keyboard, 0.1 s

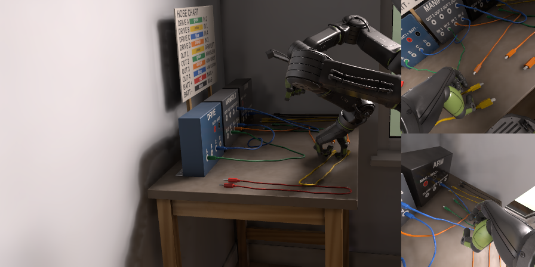R 295 364 1754, -22 97 7, 30 0 95, 10, tips 17 29 107, 18 65 108, 6 43 74, -10 40 66, -21 39 60. L 386 507 1487, 11 98 16, 85 -1 -52, 10, tips 17 -29 106, 18 -65 107, 6 -43 74, -10 -40 66, -22 -39 59. Base. Camera 504, -2 26 97, 100 7 0

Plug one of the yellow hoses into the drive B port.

R> x1 L> d2 w4 z2
